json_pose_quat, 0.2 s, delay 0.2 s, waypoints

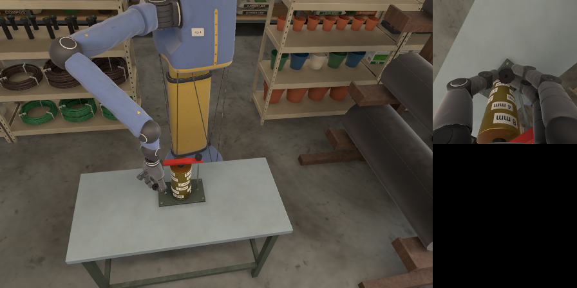R 746 -460 211, 0 0 -100, -91 -41 -1, 22, tips 0 -23 175, 15 22 178, -15 21 177. Base. Camera 1536 -563 1345, -61 31 -73, 37 92 8
{"arm": {"position": [0.746, -0.460, 0.211], "rotation": [0.002, -0.838, 0.545, -0.001], "gripper": 0.022, "thumb": [0.000, -0.023, 0.175], "index": [0.015, 0.022, 0.178], "middle": [-0.015, 0.021, 0.177]}, "base": [0.000, 0.000, 0.000]}

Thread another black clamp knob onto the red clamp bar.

{"arm": {"position": [0.718, -0.456, 0.294], "rotation": [0.000, -0.975, 0.222, 0.005], "gripper": 0.007, "thumb": [0.000, -0.001, 0.166], "index": [0.015, 0.004, 0.170], "middle": [-0.015, 0.002, 0.170]}}
